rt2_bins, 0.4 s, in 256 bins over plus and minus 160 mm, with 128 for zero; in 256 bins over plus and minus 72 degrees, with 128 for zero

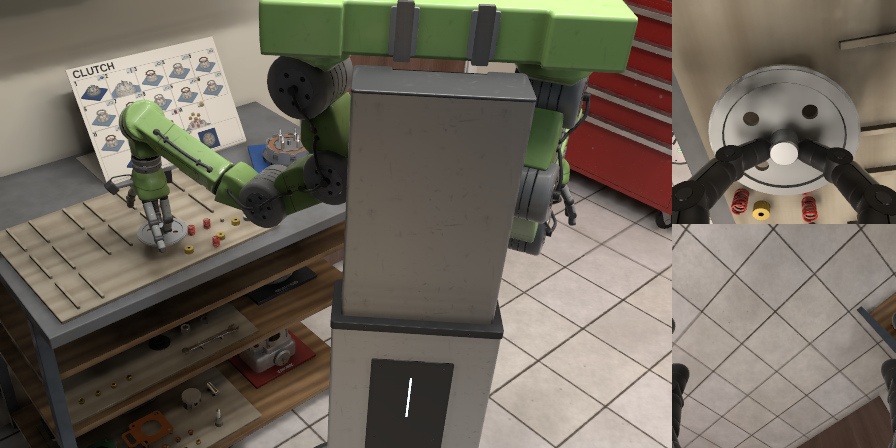R 349 -297 85, 0 0 -100, 0 100 0, 126, tips 18 -74 147, 18 74 147, -18 74 147, -18 -74 147. L 226 546 70, -1 1 -100, 82 57 0, 126, tips 18 98 131, 18 -104 128, -18 -15 145, -18 16 144. Base. Camera -1082 102 976, 83 3 -55, 6 -100 3

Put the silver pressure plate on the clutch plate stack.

0 128 128 128 128 128 128 0 128 128 128 128 128 128 128 128 128 128 128 128 172 104 135 128 128 125 0 128 128 128 128 128 128 128 128 128 128 128 128 128 128 128
